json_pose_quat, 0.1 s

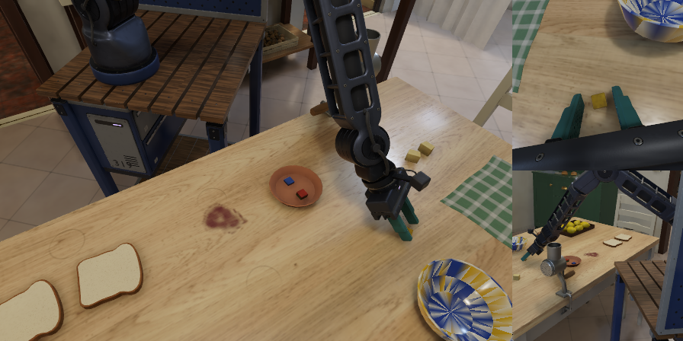R 511 750 20, 25 63 -73, 93 -37 0, 40. Camera 939 499 604, -65 -13 -75, -21 98 2
{"arm": {"position": [0.511, 0.750, 0.020], "rotation": [0.206, -0.770, -0.523, -0.302], "gripper": 0.040}}

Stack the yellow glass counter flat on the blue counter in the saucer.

{"arm": {"position": [0.511, 0.750, 0.017], "rotation": [0.205, -0.772, -0.520, -0.303]}}
